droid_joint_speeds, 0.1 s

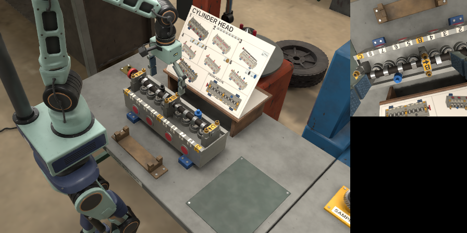R joints 39 0 20 122 0 57 -21, 358 -120 324, 1 -1 -100, -3 100 -1, 138. Torso joints 427. Base. Camera -248 -859 1120, 46 53 -71, 75 -66 0

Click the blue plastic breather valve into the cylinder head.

[0.00, -0.05, 0.00, 0.03, 0.02, 0.02, -0.01, 0.00, 0.000, 0.000, 0.000, 0.00]
